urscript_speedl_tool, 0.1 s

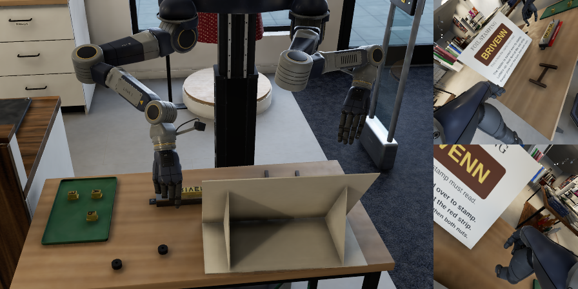R -116 826 1023, 2 100 1, 16 0 -99, 25, tips 15 19 124, 15 73 125, 6 44 74, -10 40 66, -21 39 60. L 402 765 1278, 0 100 0, 43 0 90, 96, tips 15 12 123, 21 -106 124, 4 -106 125, -13 -107 122, -28 -104 102. Base. Camera 927, 0 54 84, 100 1 0

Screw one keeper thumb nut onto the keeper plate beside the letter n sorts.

speedl(in_tool([-0.118, 0.240, 0.032, 0.00, -0.04, -0.13]), a=5) # right
rq_move(209) # right
set_thumb([0.000, 0.000, 0.000]) # right
set_index([0.000, 0.017, 0.000]) # right
set_middle([0.000, 0.000, 0.000]) # right
set_ring([0.000, 0.000, 0.000]) # right
set_little([0.000, 0.000, 0.000]) # right
speedl(in_tool([0.000, 0.000, 0.000, 0.00, 0.00, 0.00]), a=5) # left
rq_move(0) # left
set_thumb([0.000, 0.000, 0.000]) # left
set_index([0.000, 0.000, 0.000]) # left
set_middle([0.000, 0.000, 0.000]) # left
set_ring([0.000, 0.000, 0.000]) # left
set_little([0.000, 0.000, 0.000]) # left
set_base([0.000, 0.000, 0.00])
